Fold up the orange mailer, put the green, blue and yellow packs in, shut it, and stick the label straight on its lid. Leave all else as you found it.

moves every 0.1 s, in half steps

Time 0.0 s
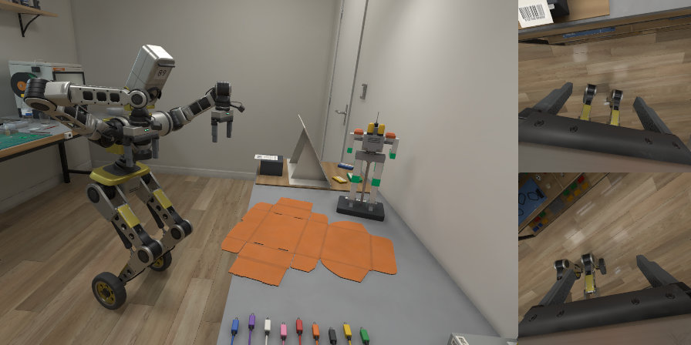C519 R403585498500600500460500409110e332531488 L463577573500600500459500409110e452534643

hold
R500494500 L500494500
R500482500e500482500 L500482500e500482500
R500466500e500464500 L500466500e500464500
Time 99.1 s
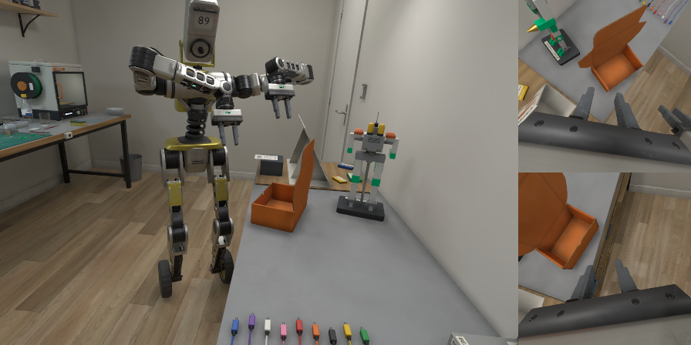C519 R478569516521585451408500460037e404501513 L527544538521585451408500461037e554503625

R498500499 B500500531
L500500497 B500500516
R497500497 L498500496
hold
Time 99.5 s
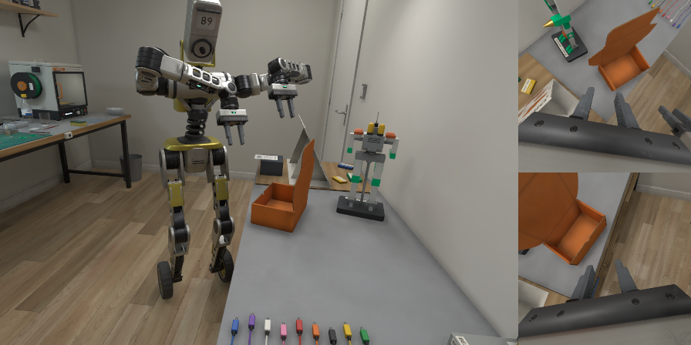C519 R483569519524585453411500455037e410501512 L531544543524585452411500455037e553503632

hold
hold
L531502500502494504500
L567504498503486505507
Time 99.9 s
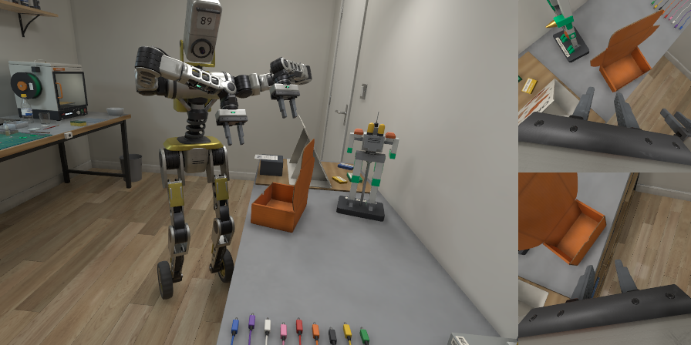C519 R483569519524585453411500455037e410501512 L533544543524585453411499454037e553504633

L597510502504480508500
L613516508505478509514
L619526516507476511500
L617534521507474511512
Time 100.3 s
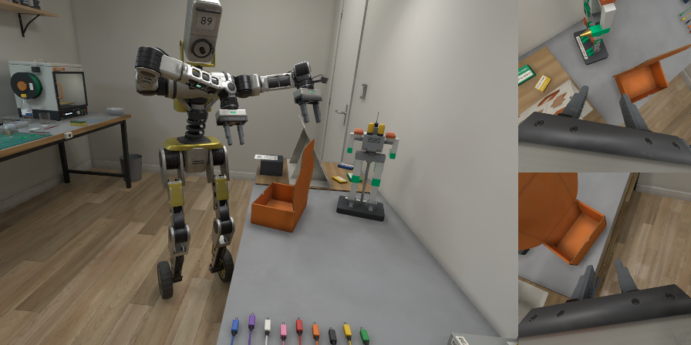C519 R483569519524585453411500455037e410501512 L560549545524589462422495438069e554508637

L614542529505472509500e500514516
L611548535505474507512e500512513
L606552541505474507500e501514508
L600558546505472507513
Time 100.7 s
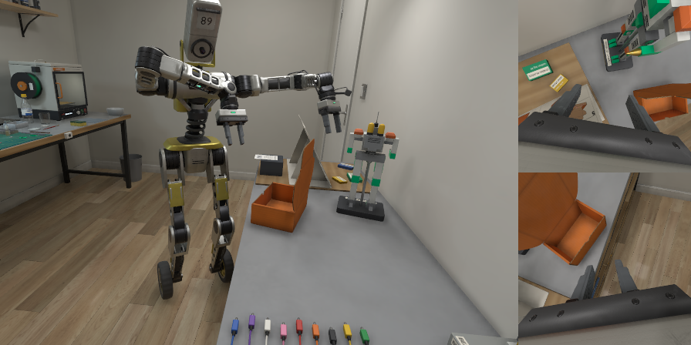C519 R483569519524585453411500455037e410501512 L584559553525592471437493423093e554512639

L596562550505472507500
L593566554506474505512
L587570558506474505500
L580572561506472505503
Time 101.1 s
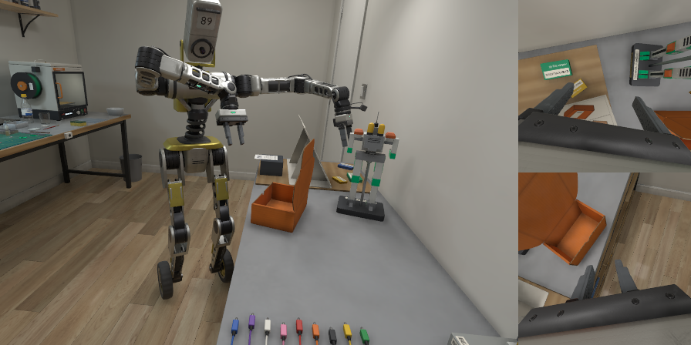C519 R483569519524585453411500455037e410501512 L604575566525595480454494411109e555515639

L574576564505472504500
L569578567506474502500
L562582572506474502500
L553582575504472501500e500516484
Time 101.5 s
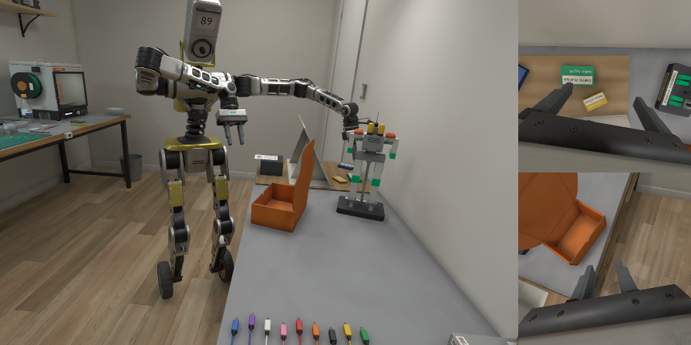C519 R483569519524585453411500455037e410501512 L617590579525596489471496404109e555520636

L538576573504474501500
L525566567504478501500
L510554554504482501500
L501538540503488500500
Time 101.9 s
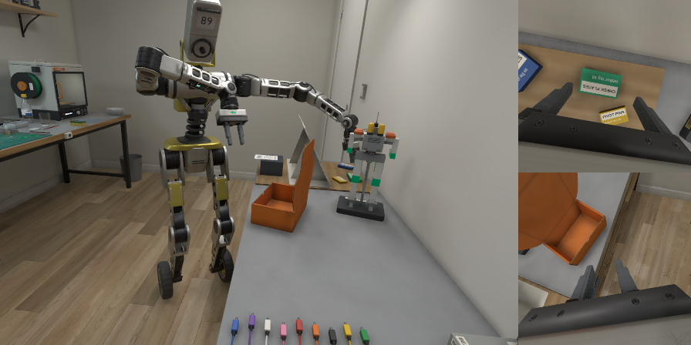C519 R483569519524585453411500455037e410501512 L623606595526597497489500401109e555524635

L499520523
L499506507500498500500
hold
hold
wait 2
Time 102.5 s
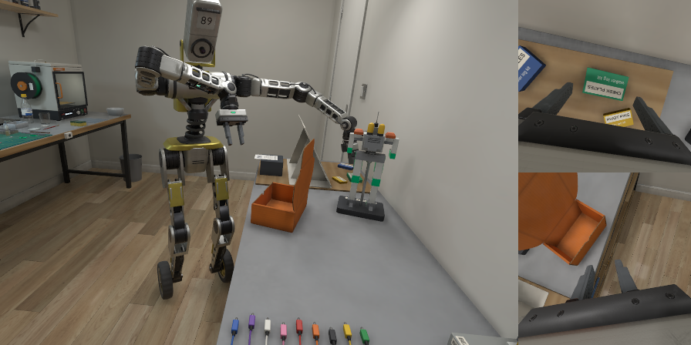C519 R483569519524585453411500455037e410501512 L623607596526597497491500400109e555524636

L501500498
hold
hold
hold
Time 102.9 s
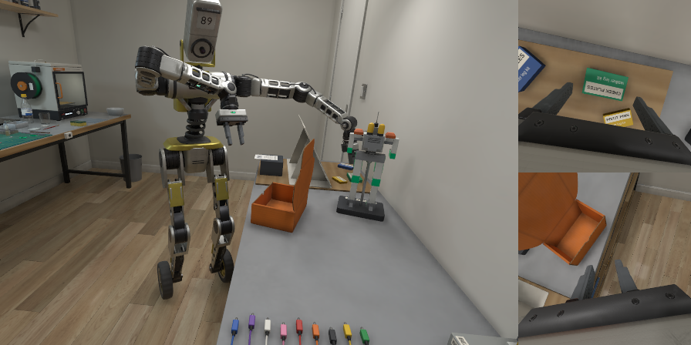C519 R483569519524585453411500455037e410501512 L623607596526597497491500400109e555524635

L504518498
L508538496
L509550495
L510550498
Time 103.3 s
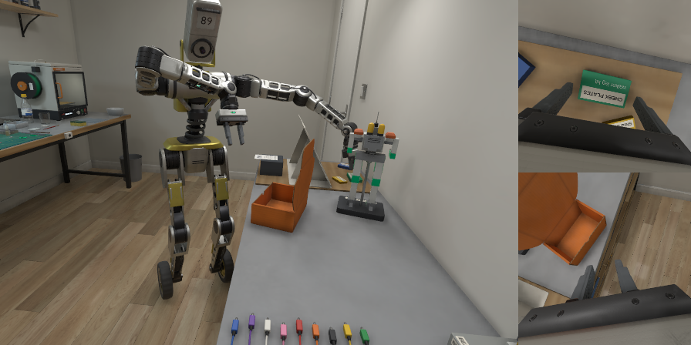C519 R483569519524585453411500455037e410501512 L625616596526597498491500400109e555528630

L506540499
L506526499
L503512500
L500504500
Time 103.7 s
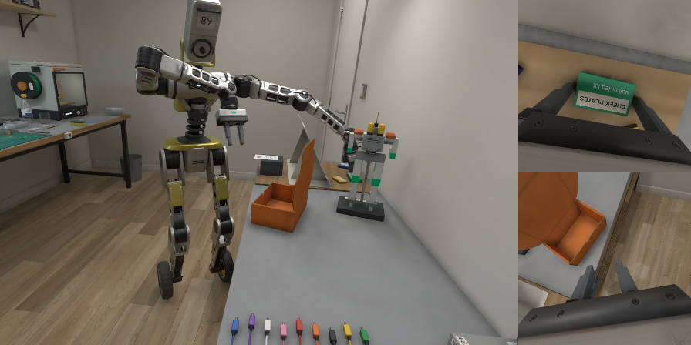C519 R483569519524585453411500455037e410501512 L626621595526597497490500400109e555533626

hold
L500500500500500500478
L500500500
hold
hold
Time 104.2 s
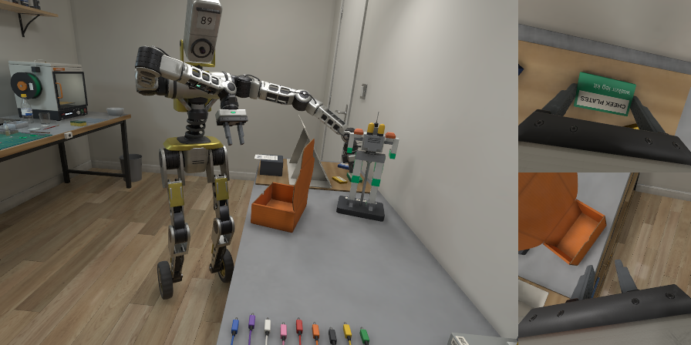C519 R483569519524585453411500455037e410501512 L626621595526597497490500400093e555533626

L500500500500500500492
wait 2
L500466500
L498430496
L484402484
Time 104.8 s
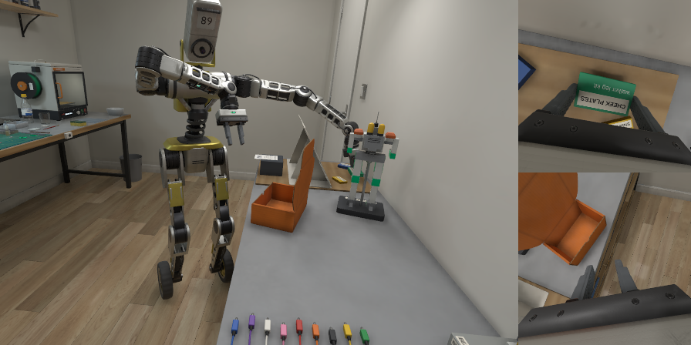C519 R483569519524585453411500455037e410501512 L626613595526597497490500400093e555528630

L473390470
L465386461
L456388456
L448392450
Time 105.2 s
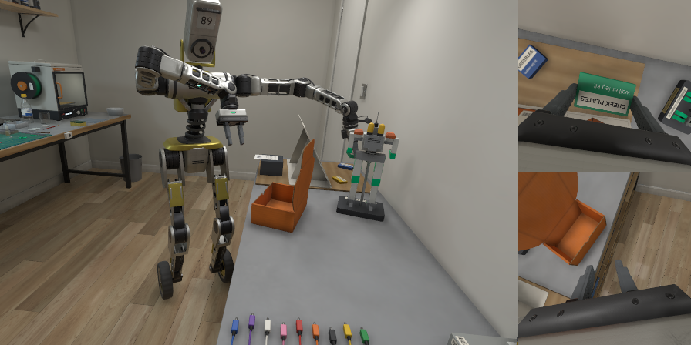C519 R483569519524585453411500455037e410501512 L618589587526597497490500400093e555519639

L444396446
L436404442502502501500
L432410438
L425416433502504501500
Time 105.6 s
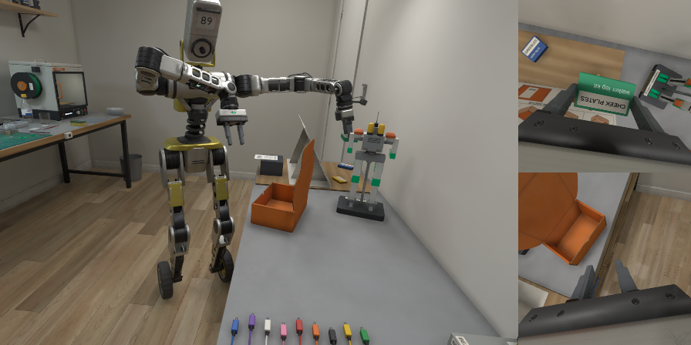C519 R483569519524585453411500455037e410501512 L603565573526596497489500401093e554514639

L418424430499508502500
L414434429499508502500
L412442427502508501500e497462453
L410450423502508501500
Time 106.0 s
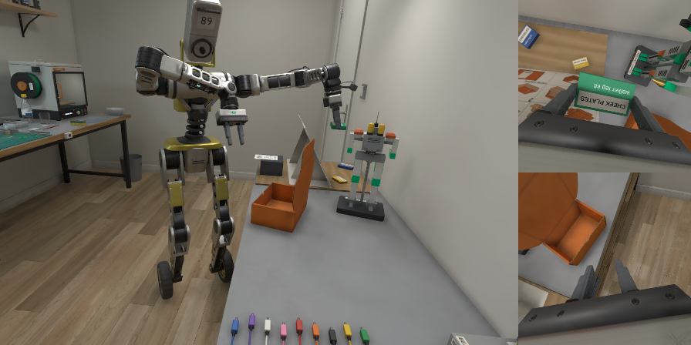C519 R483569519524585453411500455037e410501512 L583551557526597496483500401093e554508631

L404458421500508500500
L402470421500510500500
L403480420499510502500
L401488419499508502500
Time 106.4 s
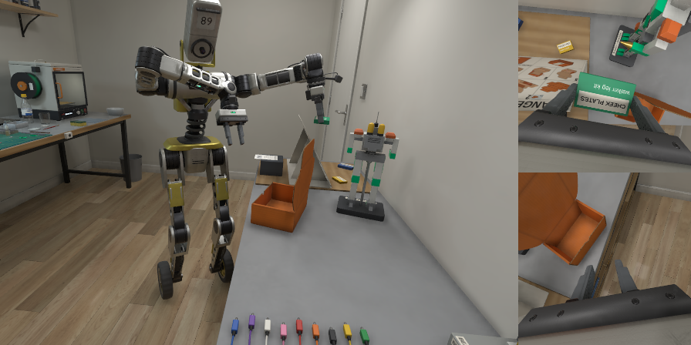C519 R483569519524585453411500455037e410501512 L562545540525597494477500403093e552501617

L401498419500508500500e474474422
L401508419500510500500e468478416
L403518420499508502500e463488415
L406530420499508502500
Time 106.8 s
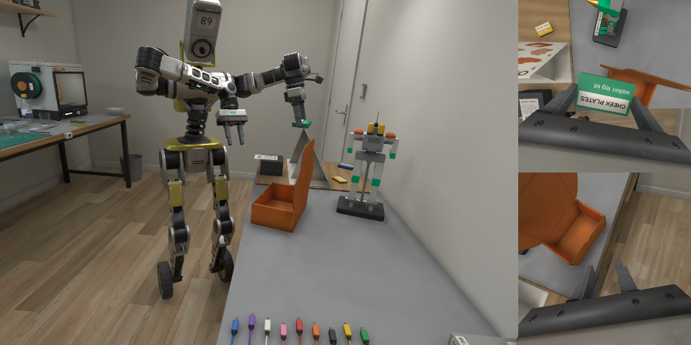C519 R483569519524585453411500455037e410501512 L540547522525597493471500404093e545497598

L408540419500508500500
L414554422498508499500
L422566425
L435582431499502502500
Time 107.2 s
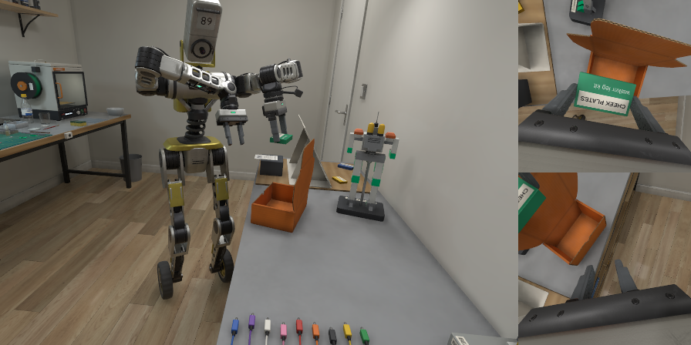C519 R483569519524585453411500455037e410501512 L523558507525597492467500406093e534501579

L448596437
L468608448
L486614457
L507612469
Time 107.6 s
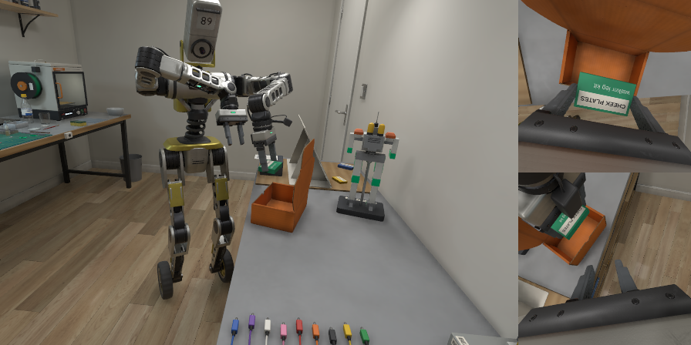C519 R483569519524585453411500455037e410501512 L515584494524597492467500406093e524514567

L522600482
L526578493
L523554498
L513528500
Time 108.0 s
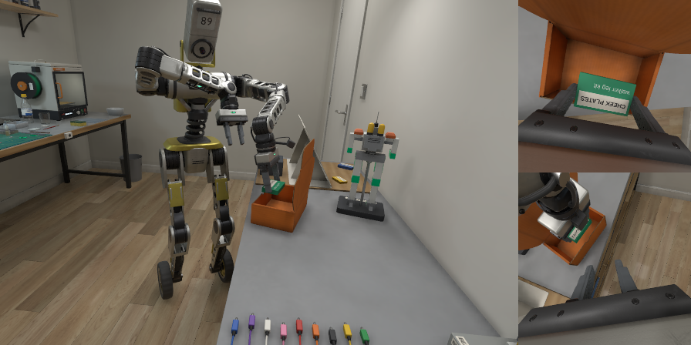C519 R483569519524585453411500455037e410501512 L519599492524597492467500406093e521525564

L506508499
hold
hold
L501520498
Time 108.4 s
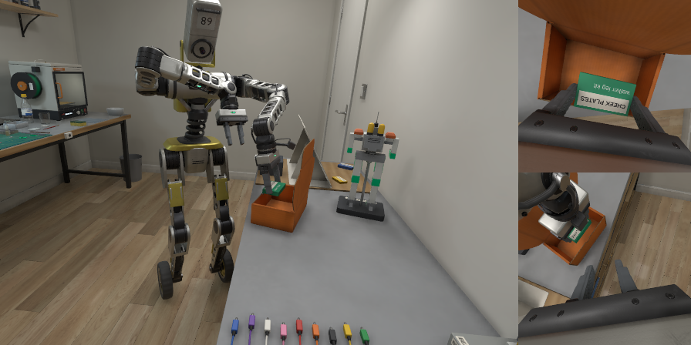C519 R483569519524585453411500455037e410501512 L520600492524597491467500406093e521526564

L501542498
L501562498
L501572498
L500568500
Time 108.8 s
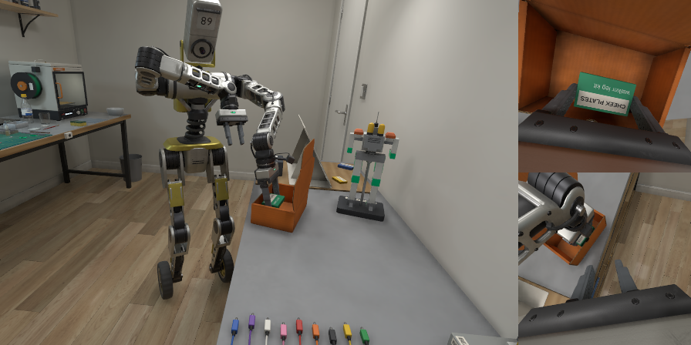C519 R483569519524585453411500455037e410501512 L520614492524597492467500406093e517534563

L500554500
L500538500
L500524500498500499513
L500510500
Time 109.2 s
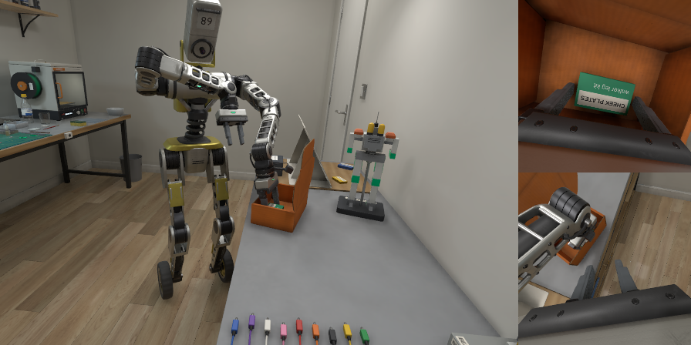C519 R483569519524585453411500455037e410501512 L520622492524597491467500406106e514539563

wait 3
L500500500
hold
hold
L500466500
L500430500
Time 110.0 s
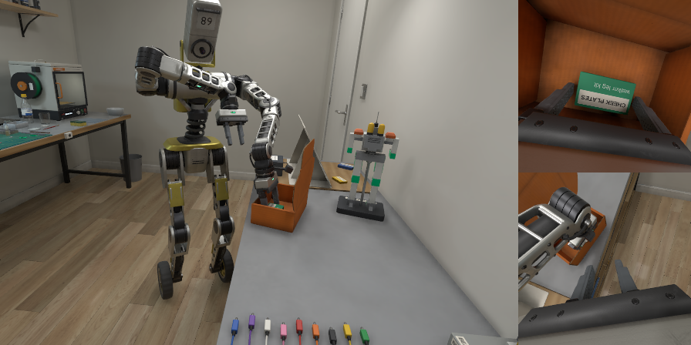C519 R483569519524585453411500455037e410501512 L520619492524597491467500406106e515538563

L500398500
L503382505e535420511
L523382529
L542394556
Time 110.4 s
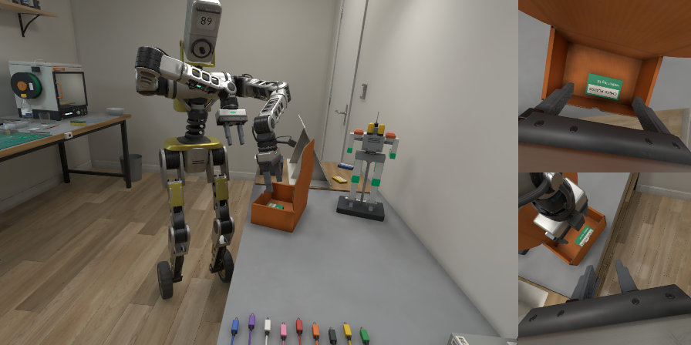C519 R483569519524585453411500455037e410501512 L522595494525596490466499406106e525521567

L552402569502500501500
L555406574
L556410577
L557412578
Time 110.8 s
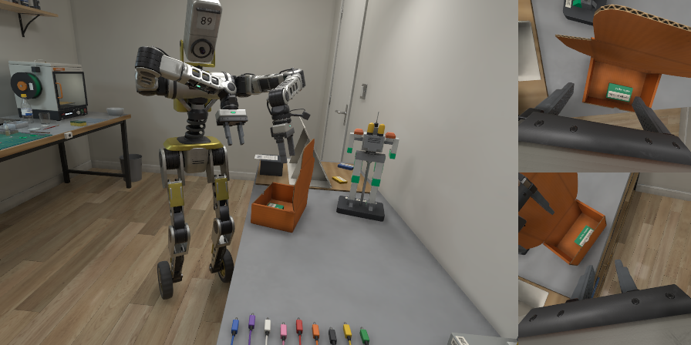C519 R483569519524585453411500455037e410501512 L533574510524596490466499406106e540508584

L563414578
L567420579
L575430582
L582442583
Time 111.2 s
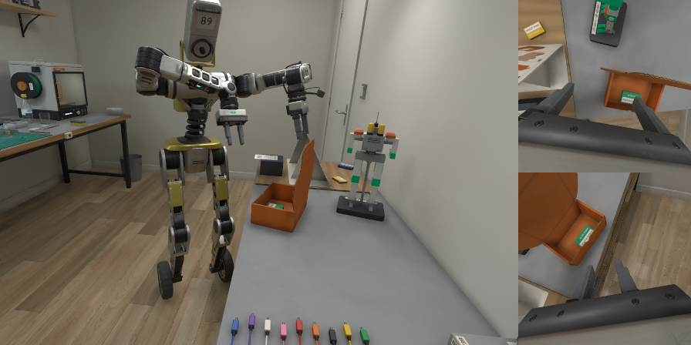C519 R483569519524585453411500455037e410501512 L548556527524597490466499406106e549502603

L589456584e523496589
L596468585
L599484584501496498500
L599500584501492498500
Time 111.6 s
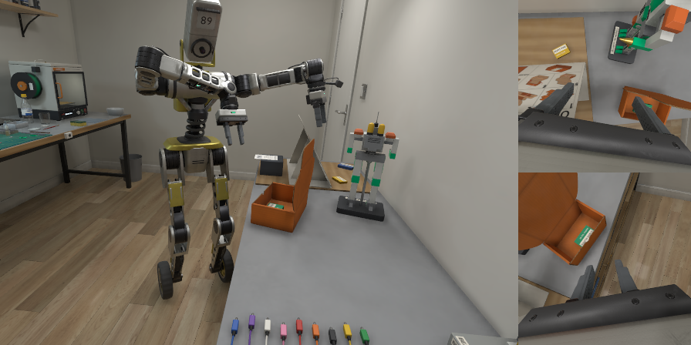C519 R483569519524585453411500455037e410501512 L568549546524597491467499406106e553504623

L596520585503486497500
L592542581503482497500
L585562576502476494500
L578576572502470494500
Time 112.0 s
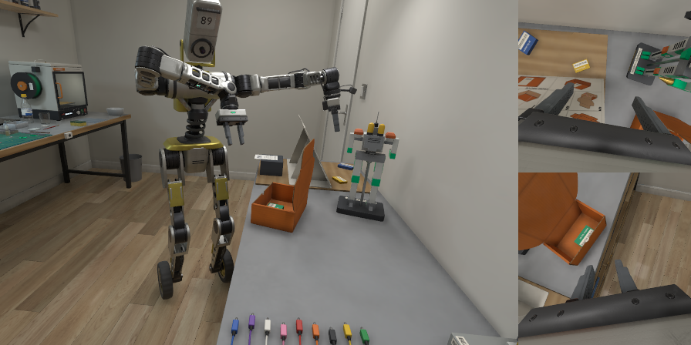C519 R483569519524585453411500455037e410501512 L589558564527596496480501402106e555511636

L572584570502468494500
L571590569502468494500
L569590567501468493500e497516516
L566588570501468493500
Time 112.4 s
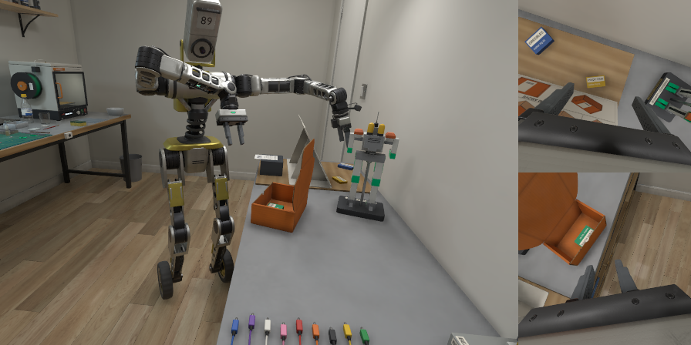C519 R483569519524585453411500455037e410501512 L605577579531595505505503400106e554516640

L563582578502464491500
L557580588504460493503
L551570599502456491500
L543560608502452491500
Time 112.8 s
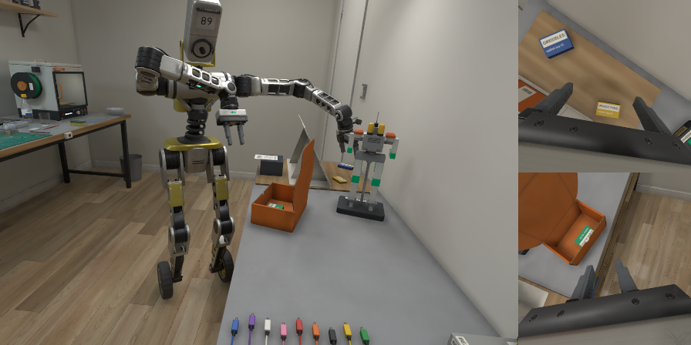C519 R483569519524585453411500455037e410501512 L616593596533593515530504405109e554520642

L533548618503448490500
L527540621503446490500
L521534616503450490500
L516528604502456491500
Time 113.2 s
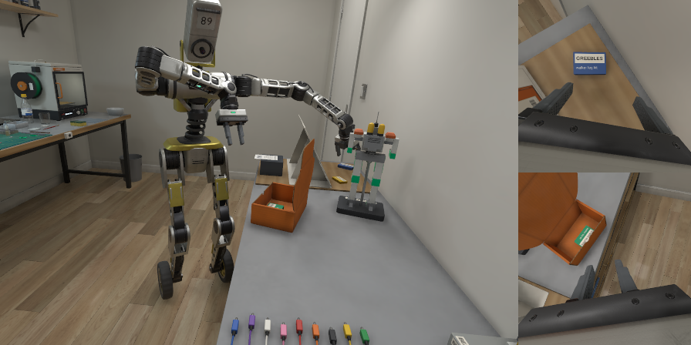C519 R483569519524585453411500455037e410501512 L624604625531590531568502427109e554524645

L512522580502466494500
L508514556501476496500
L504506527500488497500
L501502508501496498500
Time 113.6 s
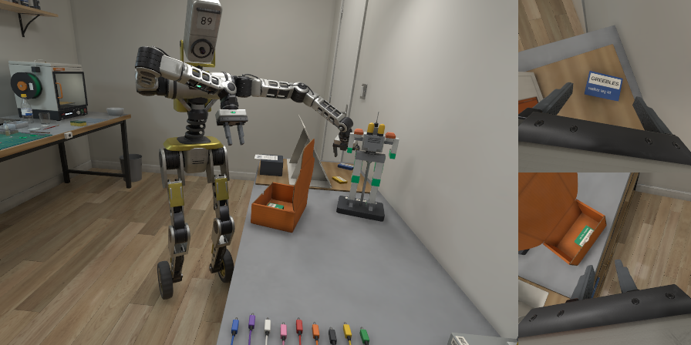C519 R483569519524585453411500455037e410501512 L626608638527589538581500442109e554525645

L500500500
hold
L502502501
L505518504
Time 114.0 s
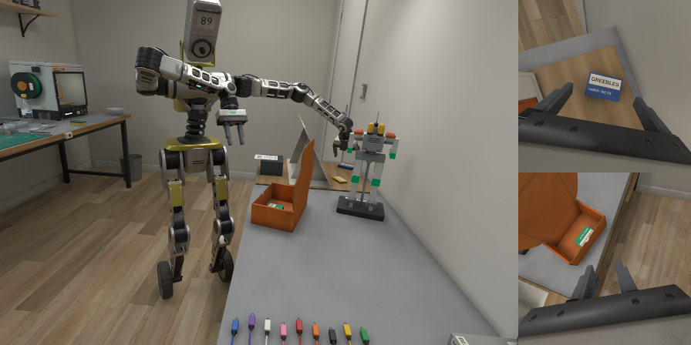C519 R483569519524585453411500455037e410501512 L626608638528588538581500442109e554525645

L508536506500502500500
L508546509500504500500
L508546512
L508538509
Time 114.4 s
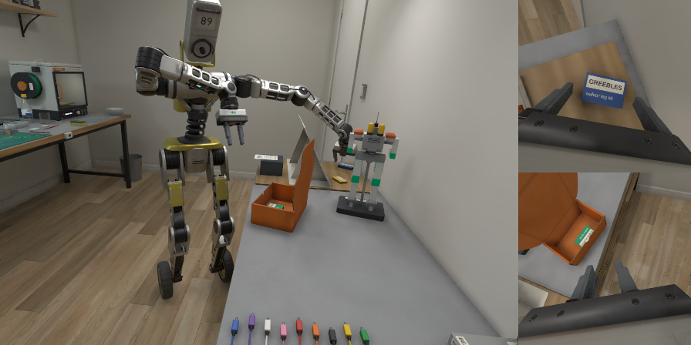C519 R483569519524585453411500455037e410501512 L627616640528588538581500441109e554530639

L506526505
L503512503
hold
hold
L500500500500500500464
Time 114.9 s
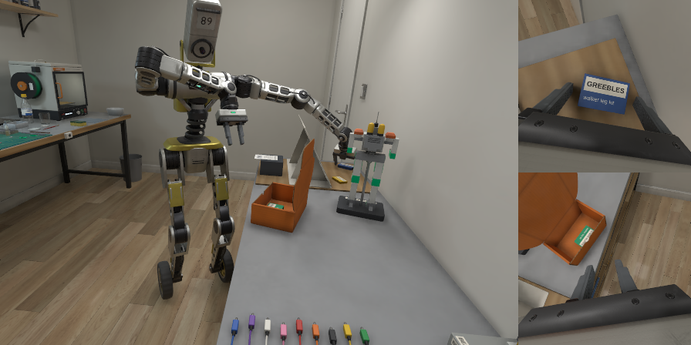C519 R483569519524585453411500455037e410501512 L628620641528588538580500441109e554533636

hold
hold
hold
hold
hold
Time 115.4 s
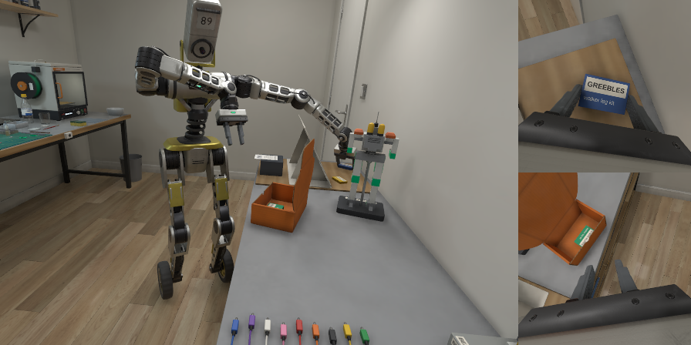C519 R483569519524585453411500455037e410501512 L628620641528588538580500441078e554533636

hold
hold
L501468493500502500492
L498438480500506500500
L492428444499514502500
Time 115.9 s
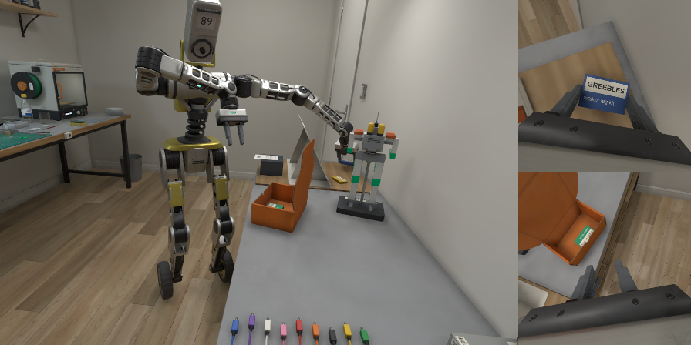C519 R483569519524585453411500455037e410501512 L628614639529588537579500439078e554528641

L491434404500524500500
L490442383500530500500
L486450379502532501500
L479448381502532501500
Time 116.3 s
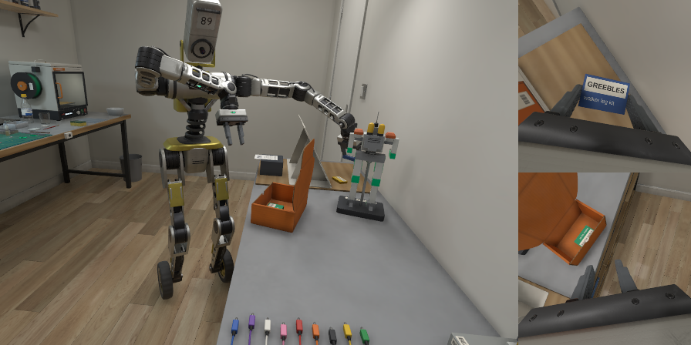C519 R483569519524585453411500455037e410501512 L625599612537588529562500421078e555523641

L473440385500534500500
L464432395500536500500
L454424405500536500500
L444416420500536500500
